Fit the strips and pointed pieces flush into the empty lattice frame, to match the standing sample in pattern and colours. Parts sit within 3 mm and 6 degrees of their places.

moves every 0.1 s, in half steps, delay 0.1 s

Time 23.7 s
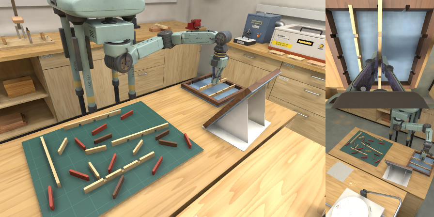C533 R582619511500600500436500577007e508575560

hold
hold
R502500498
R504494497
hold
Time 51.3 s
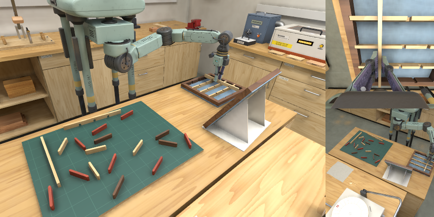C533 R590622528500600500423500436007e506570561

R500506500
R500512500
R500514500
R500514500
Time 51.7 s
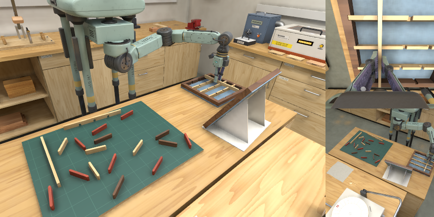C533 R590623528500600500423500436007e506571561

R500514500
R500512500e500498500
R500506500
R500502500500500500510
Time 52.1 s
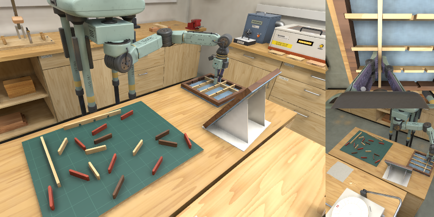C533 R590626528500600500423500436007e506572562

R500502500500500500508
hold
hold
R500496500
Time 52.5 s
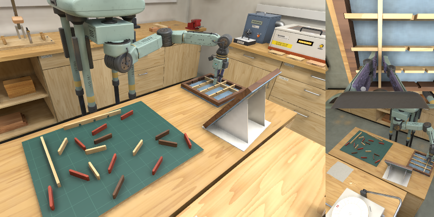C533 R590626528500600500423500436015e506572562

R500480500
R497460496500502500500
R480448479500512500500
R460446459500522500500
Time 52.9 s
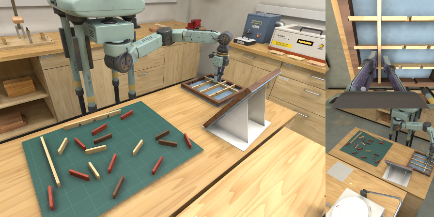C533 R589621527500600500423500437015e506570561

R444464441500532500500e479476510
R434486431500536500500e480484512
R429498424500538502500e487494508
R426500418500538502500e493498505
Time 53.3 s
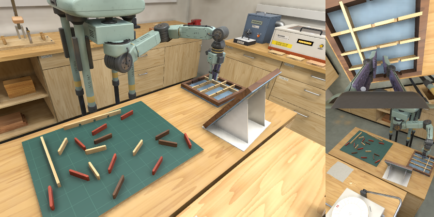C533 R577615514501600500410501457015e502565563

R426500418498536502500e496498503
R421502417498536502500e502498498
R422502419498534502500e505498495
R421502417500532500500e510496490
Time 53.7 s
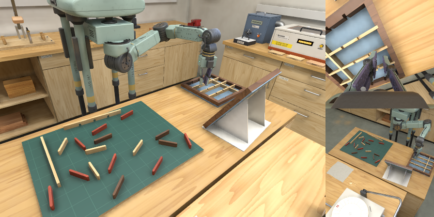C533 R559615495500600501401501485015e502564563

R419500418498530500500e515496485
R420500421498528502500e521496480
R418500420498528502500e526496475
R416500422500528502500e529492470
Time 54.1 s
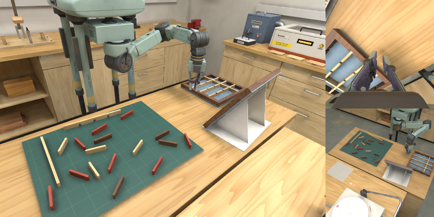C533 R544614479501600500400501504015e504563561

R417500426500526502500e530488466
R415500428498524502500e531486460
R411500427498524502500e534484453
R407500430498522502500e535484447
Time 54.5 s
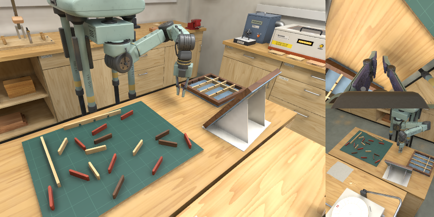C533 R527614464501600501402500522015e510561554

R406500432498522500500e536482440
R407500436498522500500e534480434
R403500441500522502500e546498422
R402500445500522502500e551512413
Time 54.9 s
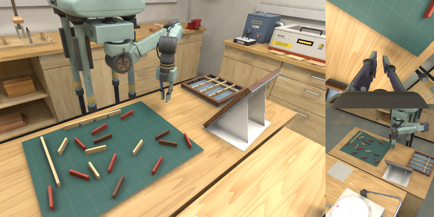C533 R507614450501600501407501538015e518556541

R398500446498522502500e543502406
R399500452498522502500e536500400
R394500455498522502500e535508385
R395500459500522502500e524496381
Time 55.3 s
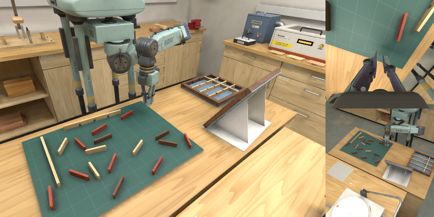C533 R486614439501600500415500552015e527556522

R396500465500524502500e513496377
R390500468498526500500e507502366
R393500471498526500500e495500367
R393500473500526502500e485510358
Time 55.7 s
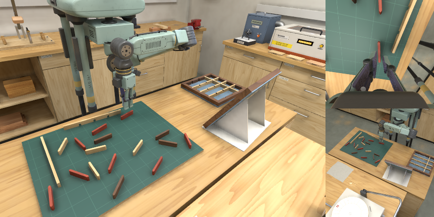C533 R463614431501600500426501567015e531556494

R394502477500528502500e472508361
R401506480500528502500e465514368
R426512485498524502500e470528398
R451518489498516502500e481528432
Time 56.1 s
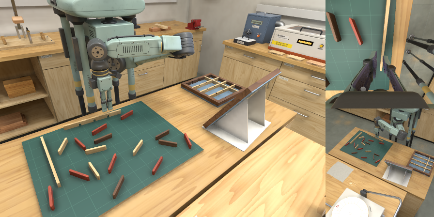C533 R442615427501600501440500580015e526556465

R478514494
hold
hold
hold
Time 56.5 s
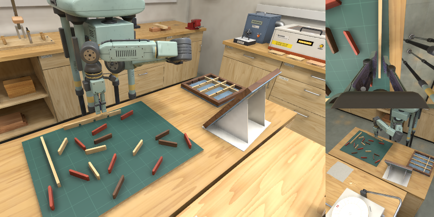C533 R438617426500600500444500583015e523560456

R500512500
R500524500
R500532500
R500532500500502500500
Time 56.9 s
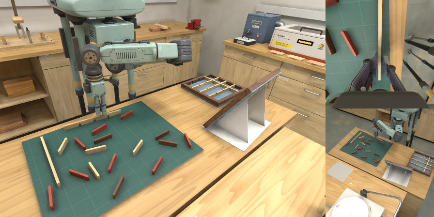C533 R438621426500600500444500583015e523561456

R500528500
R500520500500500500500
R500512500
hold
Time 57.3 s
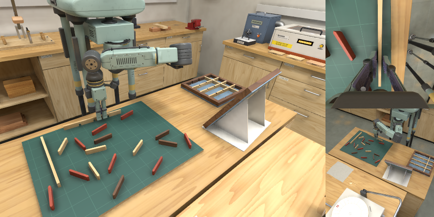C533 R438626426500600500444500583015e523564454

hold
R500500500500500500485
hold
hold
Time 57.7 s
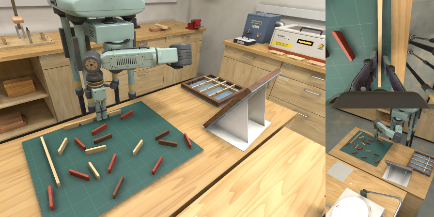C533 R438626426500600500444500583011e523564454

hold
hold
hold
hold
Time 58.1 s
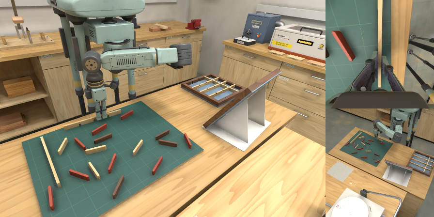C533 R438626426500600500444500583007e523564454

hold
R500480500
R506460501500498500500
R534450508500488500500e517482548
R566454514500478500500e534490585
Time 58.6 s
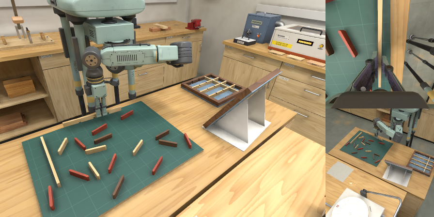C533 R440620426500600500442500581007e525562459

R591470517500472500500e545510610
R604488521502468500500e543522622
R606500523502468500500
R607502527502470498500
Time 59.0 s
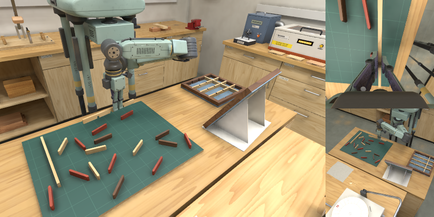C533 R458616430499600500427499569007e532564478

R610500530500472498500
R608500533500474498500e499510633
R607502537502474498500e484490633
R604500541502474498500e478500622
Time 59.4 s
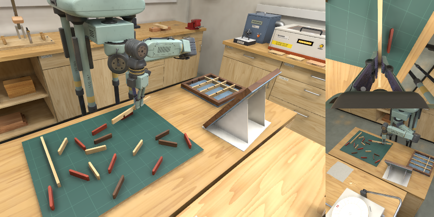C533 R484616438500600500414500550007e534570512

R600500546500476498500e469500616
R601502550500476498500e460492609
R598500553502476498500e460496599
R596500557502476500500e459508587
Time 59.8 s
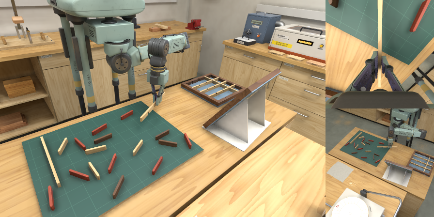C533 R502616447500600500407500536007e528570530

R595500561500476500500e449490583
R591500564500476498500e445482577
R588500567502474498500e455496561
R586502567502474498500e461512554
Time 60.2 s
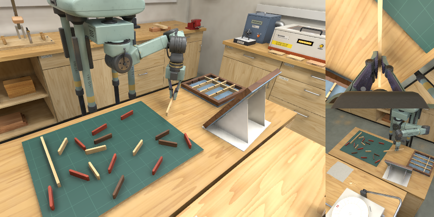C533 R521616461500600500402500519007e518569548

R587502571500472498500e461514550
R581500572500472498500e461502542
R582498576502470500500e456478539
R582500578502470500500e461474530
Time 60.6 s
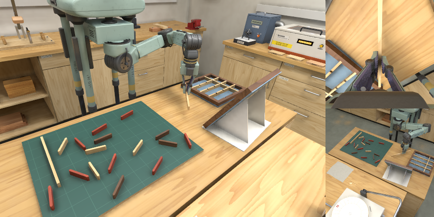C533 R539616476500600499400500499007e509571559

R580500579502468498500e468486524
R578500579500466498500e475498521
R578500581500464498500e481500516
R574500580502462500500e488502510
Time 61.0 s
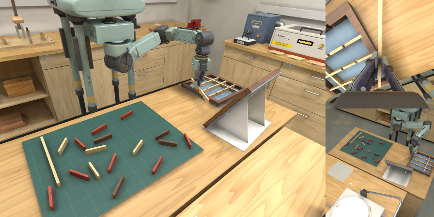C533 R556616493500600500403499475007e502568564

R569500574502462498500e493500505
R568500571502462498500e498502502
R564504567502464498500e504500497
R558508558500466500500e504502497
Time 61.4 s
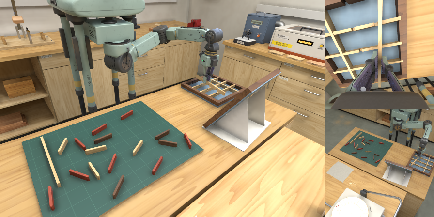C533 R570616509500600500414500449007e501568565

R542516541500474498500
R527522525502484498500
R512516510
R504506501500498500500
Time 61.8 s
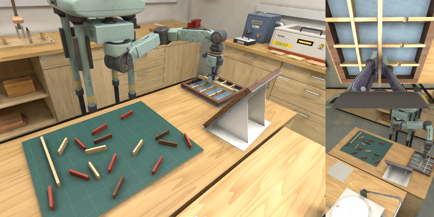C533 R578619518500600500423500436007e502570565

hold
hold
R498504498
R498506498
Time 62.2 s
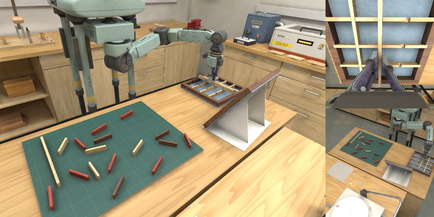C533 R578620518500600500423500436007e502570565

R498506500
R500506500
R502504502
hold
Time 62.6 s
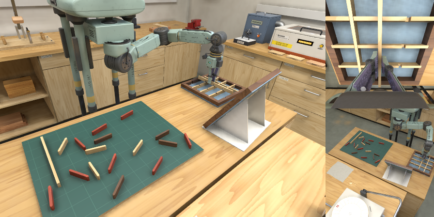C533 R578621518500600500423500436007e502571565

R500500502
R498500500
R498500498
hold
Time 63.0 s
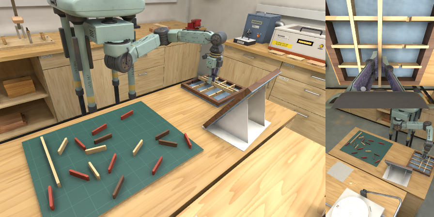C533 R578621518500600500423500436007e502571565

R500502498
R502502500
hold
R502500502
R500500500
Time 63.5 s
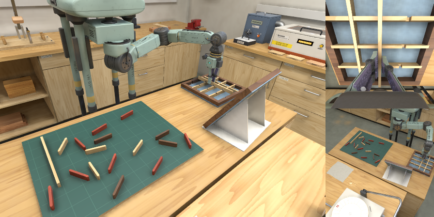C533 R578621518500600500423500436007e502571565

R498502498
hold
R500502500
hold
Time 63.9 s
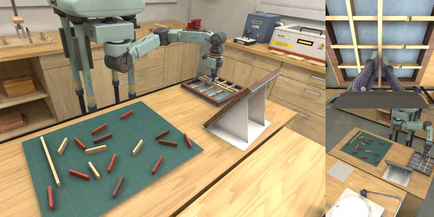C533 R578622518500600500423500436007e502571565

R502502500500500502500
hold
R500500500
hold
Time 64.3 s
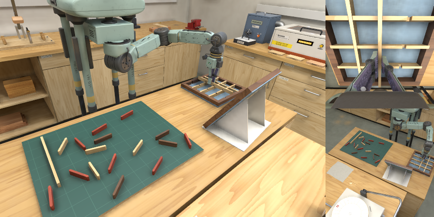C533 R578622518499600500423500436007e502572565

R500506500
R500510500
R500514500
R500514500
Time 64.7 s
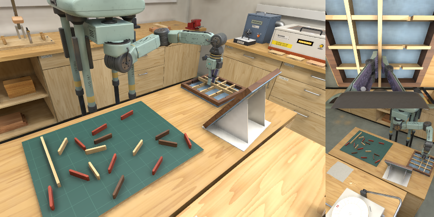C533 R578623518499600500423500436007e502572565

R500514500
R500512500
R500508500
R500504500500500500510
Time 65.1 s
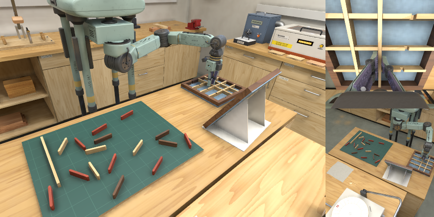C533 R578626518499600500423500436007e502574565

R500502500500500500508
hold
hold
R500496500e496490501
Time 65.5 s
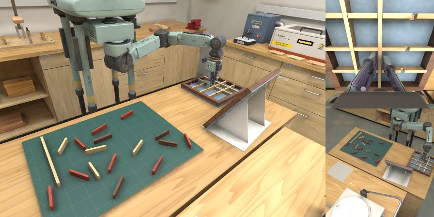C533 R578626518499600500423500436015e502574566

R500478500
R495460497
R476450478
R451450458e486470503
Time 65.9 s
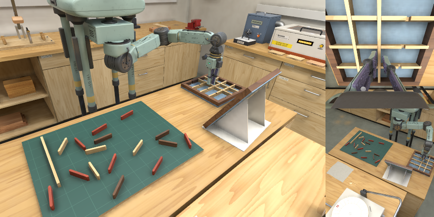C533 R577621517500600500423500436015e502571565

R430466440e483472505
R418484432e483482507
R413496427e487488507
R413500427e492486501
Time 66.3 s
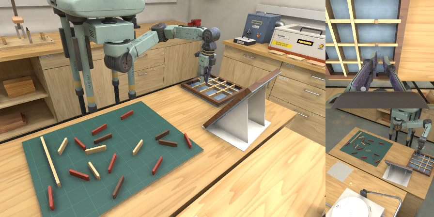C533 R562615504500600501423501436015e498566566

R413500425e499486496
R413500425e505488493
R415500427498502502500e510486488
R415502427e515482481
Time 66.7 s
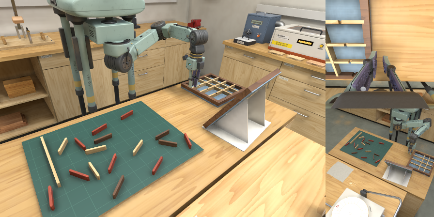C533 R544614488500600501423501436015e498563566

R410500423e520480476
R413500427e525478469
R415500427e529474462
R415500427e544492455
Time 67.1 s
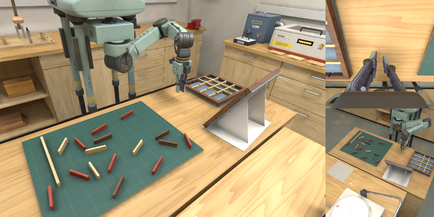C533 R526614473500600501423501436015e502558561

R412500423e559506444
R415502425498502500500e559502434
R415500427e562506421
R413500427e562502409
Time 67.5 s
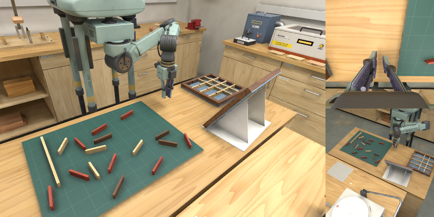C533 R508615457501600501422501437015e513556549

R413500425e565510390
R415500427e553500384
R413500425e548506369
R415500427e536500367
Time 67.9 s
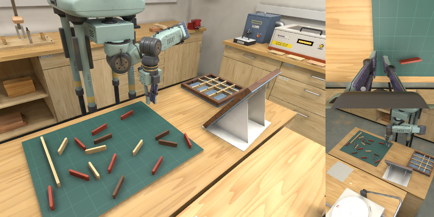C533 R490614441501600500422501437015e525556527

R415500425e528508356
R415500425e511502353
R413500425e502514351
R415500427e486504362
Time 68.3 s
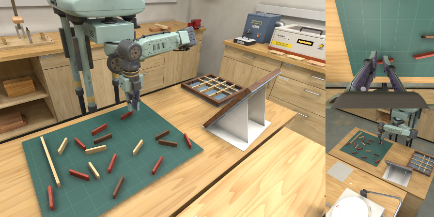C533 R469614424501600501422501437015e531557489

R413500425498502500500e473494367
R415500427e465508370
R415498427e456514374
R415500425e446502386
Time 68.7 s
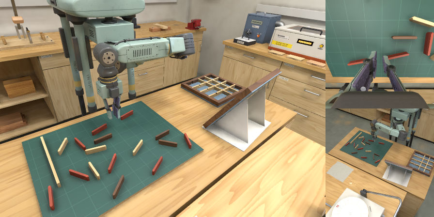C533 R453614410501600501422501438015e527557467

R415500428e437488402
R413500427e432490407
R415500425e427492414
R415500425498502502500e422494421
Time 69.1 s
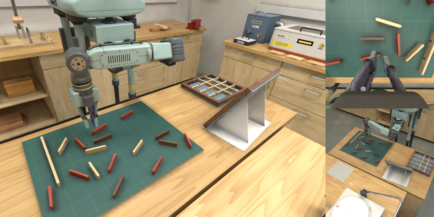C533 R433615392501600501422501438015e510556439

R415498425e419498426
R417498426e418504432
R419502426e415508437
R424508431e419510446
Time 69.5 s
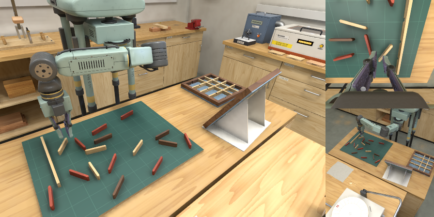C533 R417614379500600501421501438015e496556427

R444512450e438510463
R467516467
R486512482
R497504493498500500500
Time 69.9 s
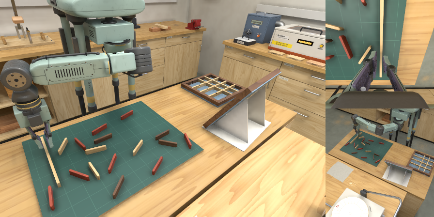C533 R406617369500600501421501438015e483559418

hold
hold
R502512500
R502524500
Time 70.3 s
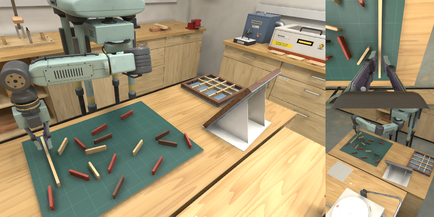C533 R406617369500600500421500438015e482559418

R500532500
R500532500
R500528500
R500522500
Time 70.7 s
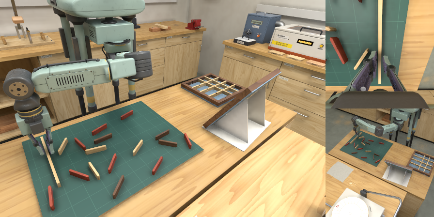C533 R406624369500600500421500438015e483562417

R500512500
R500506500
hold
R500500500500500500485
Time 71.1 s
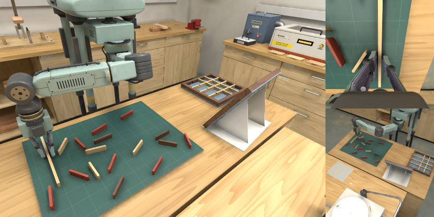C533 R406626369500600500421500438015e483564416

R500500500
hold
hold
hold
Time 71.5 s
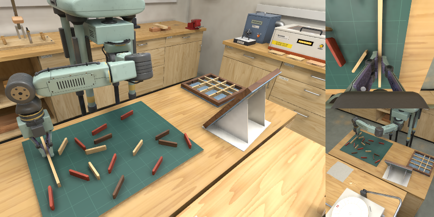C533 R406626369500600500421500438007e483564416

hold
hold
hold
R500480500e499484504
R505460503e502474510
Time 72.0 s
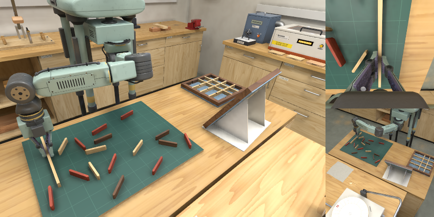C533 R406626369500600500421500438007e483564416

R527448523e527470523
R551454545e556474538
R572468560e577478553
R582486570
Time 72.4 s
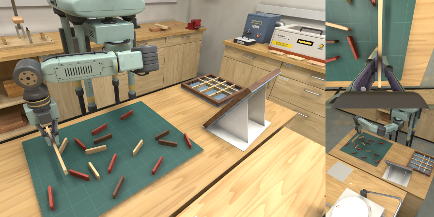C533 R413616375500600499421499438007e488558421

R587498573e592524558
R585500572e586532559
R587502573e583520572
R587500575
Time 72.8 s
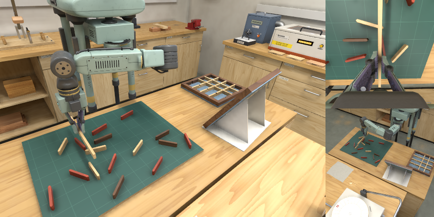C533 R431616390500600499421499438007e507561434

R585500573502498500500
R585502572e567510595
R587502571e559498607
R585500573e552502612
